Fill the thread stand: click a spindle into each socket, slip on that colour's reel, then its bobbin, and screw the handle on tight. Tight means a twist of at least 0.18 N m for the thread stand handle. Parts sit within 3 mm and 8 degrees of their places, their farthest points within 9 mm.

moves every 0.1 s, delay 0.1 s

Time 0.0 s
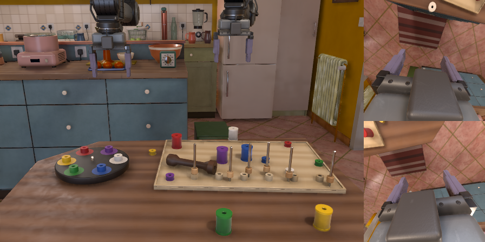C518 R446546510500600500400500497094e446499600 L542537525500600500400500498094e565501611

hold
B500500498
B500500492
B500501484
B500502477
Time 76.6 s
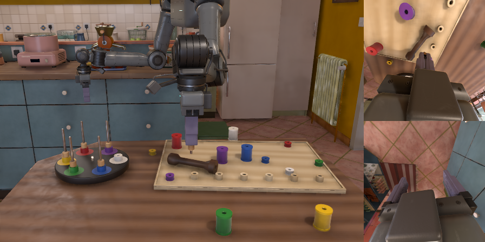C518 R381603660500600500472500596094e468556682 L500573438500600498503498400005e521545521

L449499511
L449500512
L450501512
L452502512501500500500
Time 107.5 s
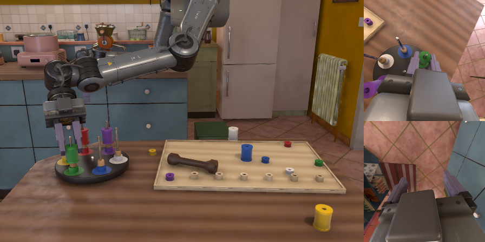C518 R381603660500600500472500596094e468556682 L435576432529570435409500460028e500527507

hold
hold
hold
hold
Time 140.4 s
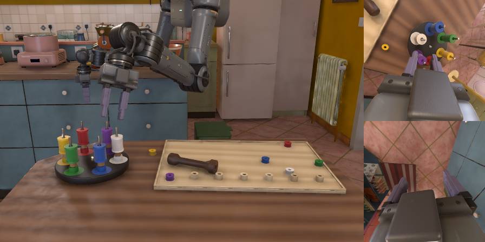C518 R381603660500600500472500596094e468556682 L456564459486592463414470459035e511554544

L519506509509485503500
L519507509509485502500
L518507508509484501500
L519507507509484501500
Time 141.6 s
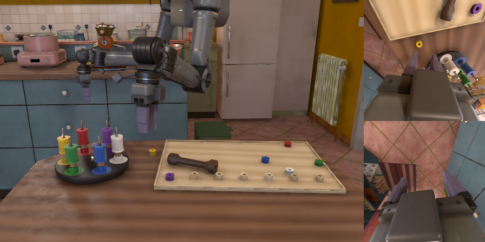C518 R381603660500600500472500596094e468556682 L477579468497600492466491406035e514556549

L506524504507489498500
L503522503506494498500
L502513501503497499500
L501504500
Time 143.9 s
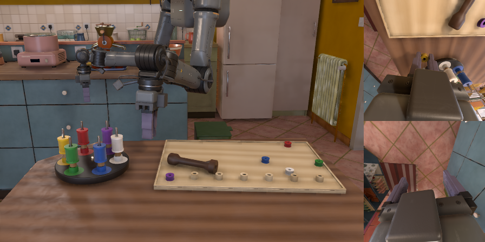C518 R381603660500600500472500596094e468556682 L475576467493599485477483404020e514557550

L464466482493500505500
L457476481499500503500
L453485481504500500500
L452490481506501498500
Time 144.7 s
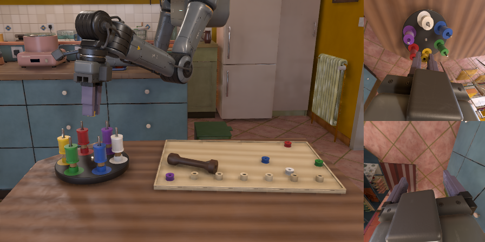C518 R381603660500600500472500596094e468556682 L440559452492599488477486404020e494541526

L470509489507500495500
L483515494505500496500
L494512499503500498500
L498505501
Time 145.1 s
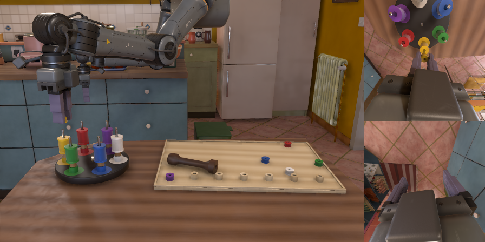C518 R381603660500600500472500596094e468556682 L426563446500600499477499403020e482525516

hold
hold
L500504500
L500509500
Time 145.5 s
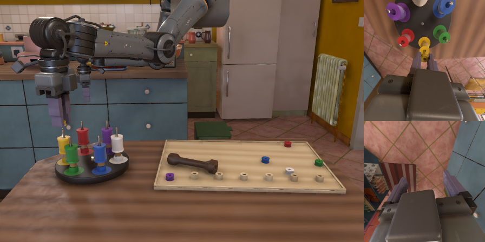C518 R381603660500600500472500596094e468556682 L425564446500600500477500403020e482525516

L500511501
L500511501
L500512500
L500513499
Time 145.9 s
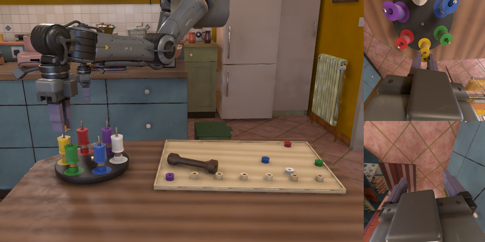C518 R381603660500600500472500596094e468556682 L425569447500600500477500403020e482526516

L500509500
hold
hold
hold
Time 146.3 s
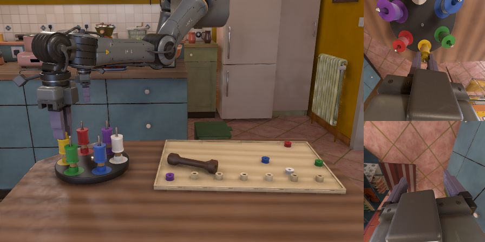C518 R381603660500600500472500596094e468556682 L425572447500600500477500403020e482526517

L500500500500500500515
hold
hold
hold
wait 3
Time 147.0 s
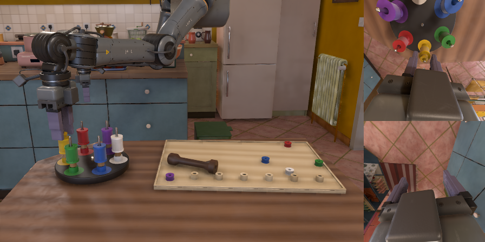C518 R381603660500600500472500596094e468556682 L425572447500600500477500403035e482526517

hold
L500489500500500500494
L502478499
L514472496500500499500
L528473493500500498500
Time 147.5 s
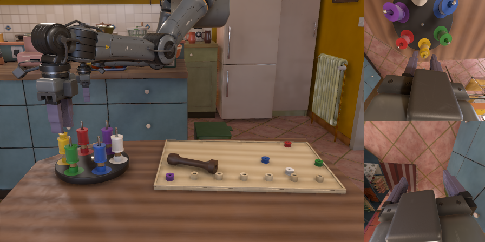C518 R380603660500600500472500596094e468556682 L428564446500600500477500403029e483526516

L541485489500500497500
L548497487499500497500
L550504487498500496500
L551507486498500496500
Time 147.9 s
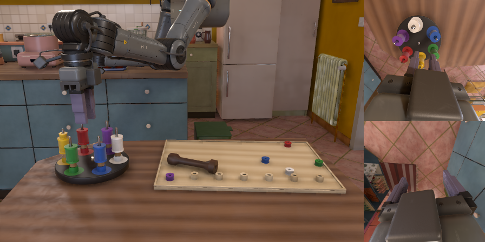C518 R381603660500600500472500596094e468556682 L445560441504600498477499403029e490529514

L550508486498500496500
L550508486498500496500e523510500
L550508487499500495500
L549509488500500495500
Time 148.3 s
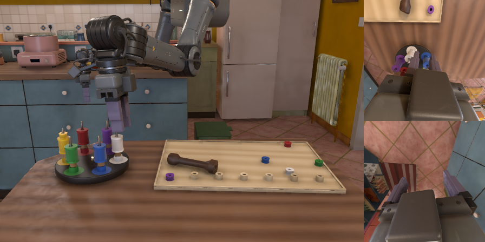C518 R381603660500600500472500596094e468556682 L470564434511599495476498403029e504535513

L548514487501500495500
L545521488501500495500
L536531491500500496500
L526537494499500497500
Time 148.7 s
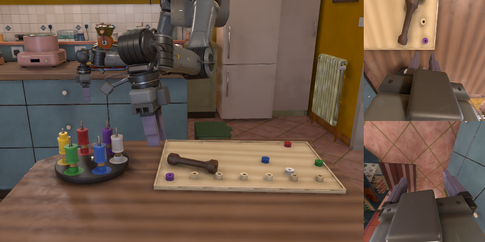C518 R381603660500600500472500596094e468556682 L489574429518598496476501403029e514537513

L514533497499500498500
L505524498
L500513499
hold
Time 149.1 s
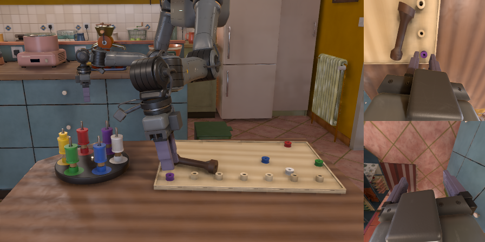C518 R381603660500600500472500596094e468556682 L493584428519598496476500403029e517538514

hold
hold
L500505500
L500510500
L500513500
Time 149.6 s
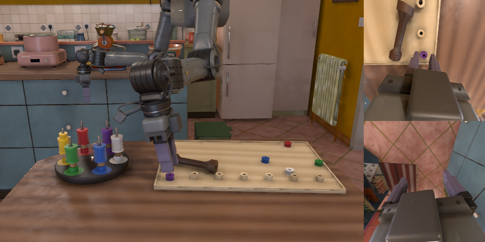C518 R381603660500600500472500596094e468556682 L493586428519598495476500403029e517539514

L500513500500500500486
L500509500
L500505500
hold
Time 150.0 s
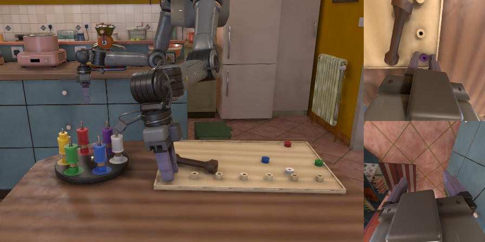C518 R381603660500600500472500596094e468556682 L493591428519598495476500403029e517539514

hold
hold
hold
L500490500
L499478501500502500500
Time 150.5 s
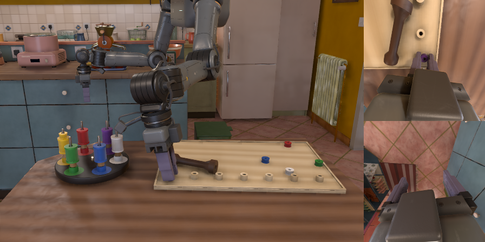C518 R381603660500600500472500596094e468556682 L493591428519598495476500403020e517539514

L497467502500507500500
L495461504501512501500
L490461507501515501500
L485465511501517501500
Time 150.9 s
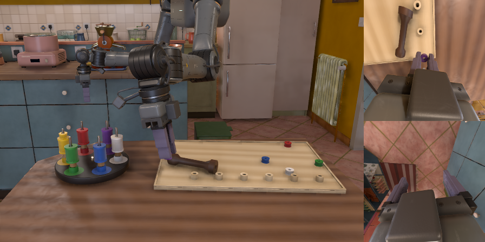C518 R381603660500600500472500596094e468556682 L491575429517598493464500407020e517539515

L479471516501517500500
L474478519500517500500e483504510
L471487522500517500500
L469493524500517500500
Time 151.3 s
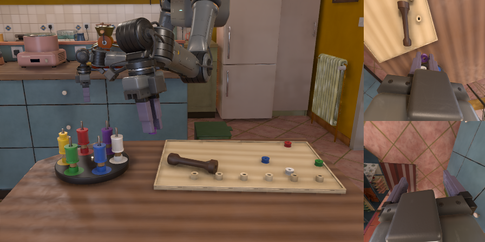C518 R381603660500600500472500596094e468556682 L480563438514598488438500422020e509542519

L468498525500517500500
L468499524500517500500e492508514
L468500524500517500500e495507512
L468500524500517500500e494506512
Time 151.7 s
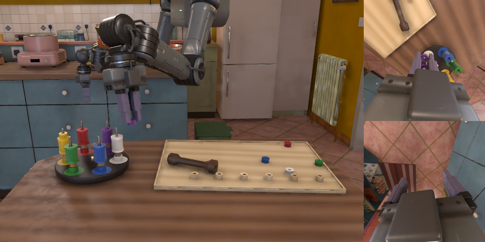C518 R381603660500600500472500596094e468556682 L466562449511598484419500441020e506545526

L468500525499516500500e493505512
L468501524499514500500e492504511
L474502520500509500500e493502507
L481502514501504500500e495501504
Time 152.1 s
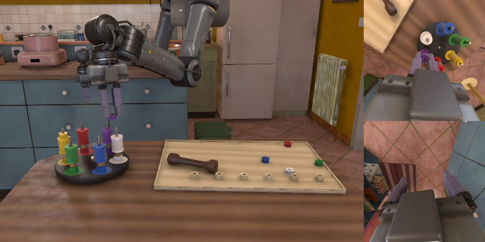C518 R381603660500600500472500596094e468556682 L452563460508598481409500459020e503547530

L490501507
L497501502500500500500
hold
hold
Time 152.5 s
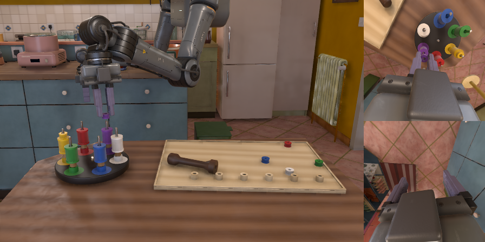C518 R381603660500600500472500596094e468556682 L450563461508598482409500459020e502547531

L500504500
L500508501
L501510501
L501511500
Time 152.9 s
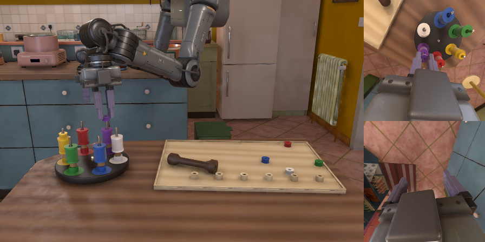C518 R381603660500600500472500596094e468556682 L450565462508598482409500459020e503547531

L500513500
L500513500
L500508500
hold
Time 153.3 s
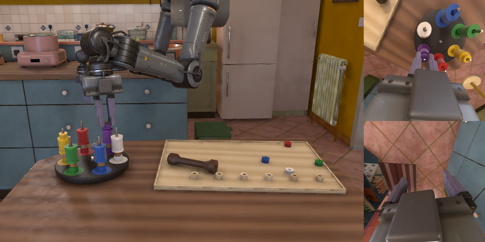C518 R381603660500600500472500596094e468556682 L450571462508598482409500459020e504548532

hold
L500500500500500500515
hold
hold
hold
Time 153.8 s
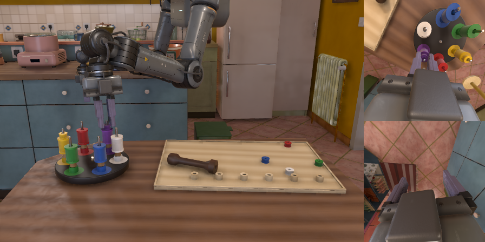C518 R381603660500600500472500596094e468556682 L450571462508598482409500459031e505548532

hold
hold
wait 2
L500488500
L503476500499500501500
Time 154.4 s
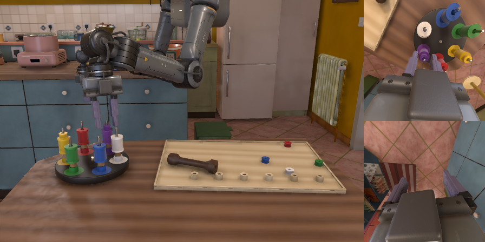C518 R381603660500600500472500596094e468556682 L450569462508598482409500459035e504548532

L514472496495498504500
L526477494491496507500
L533488495491494507500
L535498495493492506500
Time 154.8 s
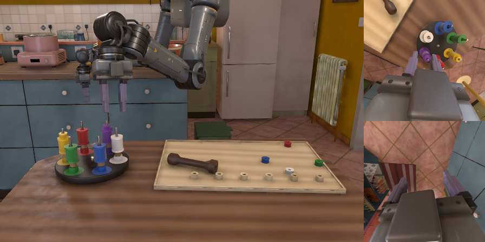C518 R381603660500600500472500596094e468556682 L460559460501596472412487455035e510551535

L540505495497489506500
L546508495500486505500
L550510495502485504500e513507515
L552511495502485503500e510505514
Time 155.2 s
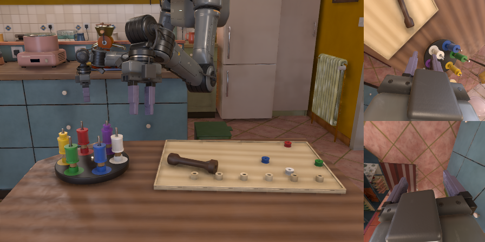C518 R381603660500600500472500596094e468556682 L477562457499595470422480441035e517554540

L551511495503485503500
L551510495503485503500
L550510496504485502500
L551511496504484502500
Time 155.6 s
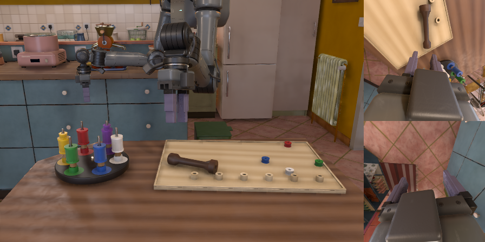C518 R381603660500600500472500596094e468556682 L500567455500597474438480424035e521556546

L550511495504484502500
L550510496504485502500
L550509496504485502500
L549510496505485502500
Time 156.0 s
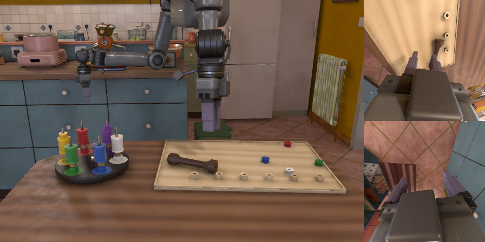C518 R381603660500600500472500596094e468556682 L525572453502598482462484409035e526556545

L548511496506485502500
L547511496506485501500
L546515497506487501500
L543519497507490502500
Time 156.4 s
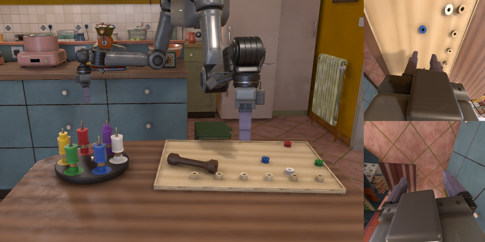C518 R381603660500600500472500596094e468556682 L546578451502600492483492402035e531554539

L530521499507494502500
L516520500505497501500
L506512500503499500500
hold
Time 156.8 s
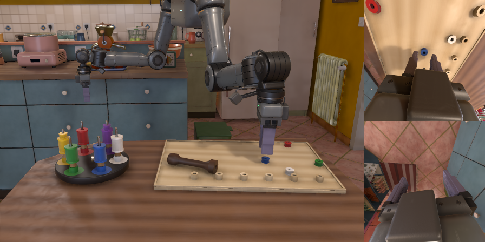C518 R381603660500600500472500596094e468556682 L555585450500600500489500401035e534552536

L500500500
hold
hold
hold
L500505500
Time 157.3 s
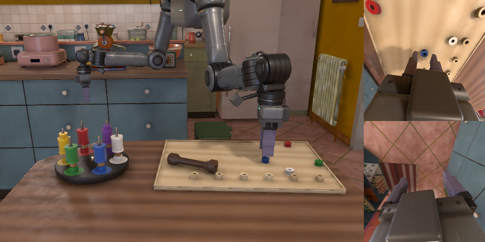C518 R381603660500600500472500596094e468556682 L555586451500600500489500401035e534552536

L500510500
L499513500
L499514500500500500480
L500510500
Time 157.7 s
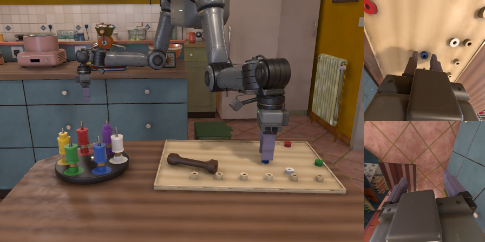C518 R381603660500600500472500596094e468556682 L555590450500600500489500401035e534553537

L500505500
hold
hold
hold
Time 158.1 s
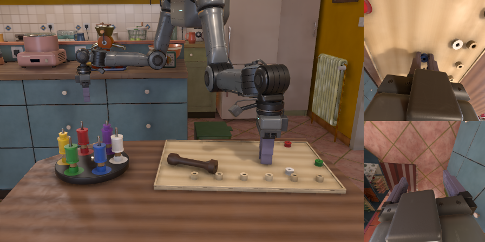C518 R381603660500600500472500596094e468556682 L555592450500600500489500401020e534553537

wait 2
L497490499
L490481498
L476479495
L462481493
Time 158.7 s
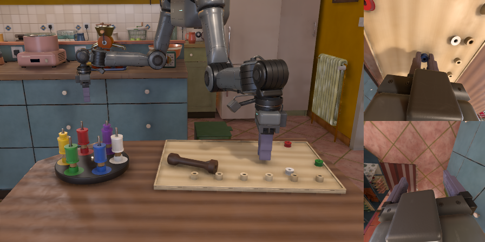C518 R381603660500600500472500596094e468556682 L553588450500600500489500401020e534552536

L454484492499500500500e487499494
L451487491e485499494
L451489491498500501500e486498494
L451489490497500501500e486497494
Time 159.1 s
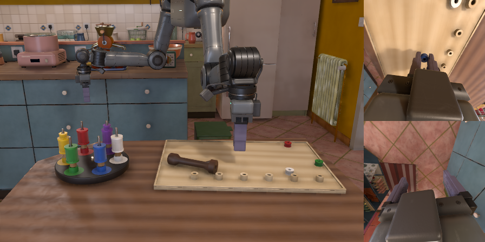C518 R381603660500600500472500596094e468556682 L534581447501600499489499401020e529552534

L451489491e486496492
L451490491498500501500e485495490
L451490491
L450489491
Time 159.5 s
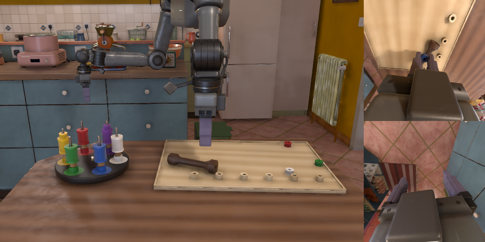C518 R381603660500600500472500596094e468556682 L512576443500600496489496401020e523550530

L450489491
L451490491501500501500
L451490492
L451489492502500500500
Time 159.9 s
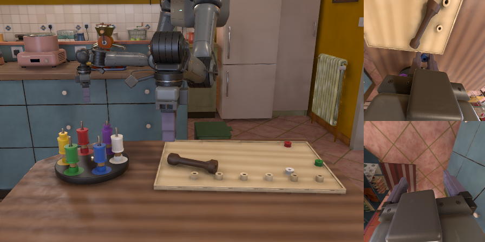C518 R381603660500600500472500596094e468556682 L487571439499600496490496401020e512544522

L451490492503500499500
L452489492502500500500
L453490492501500500500
L455492493
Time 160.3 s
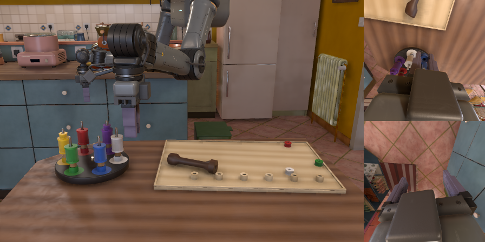C518 R381603660500600500472500596094e468556682 L468567436500600499490499401020e504537515

L464494494
L475497496
L488499498
hold
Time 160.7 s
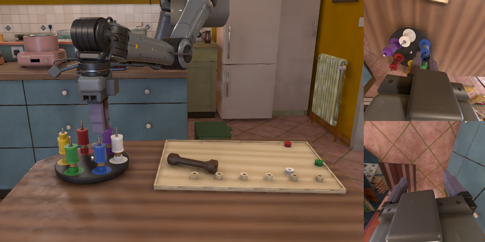C518 R381603660500600500472500596094e468556682 L451564433501600500490500401020e494528511

hold
hold
hold
L500505500
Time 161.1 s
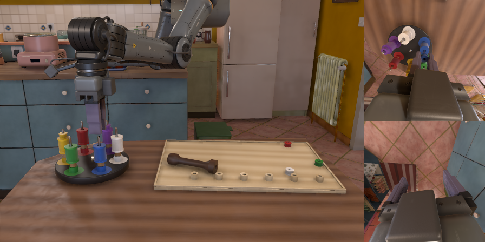C518 R381603660500600500472500596094e468556682 L451564433500600500490500401020e494528511

L500510500
L500511501
L500511500
L500513500
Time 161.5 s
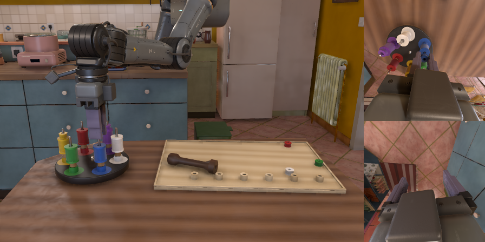C518 R381603660500600500472500596094e468556682 L451568433500600500490500401020e494529511

L500513500
L500509500
hold
hold
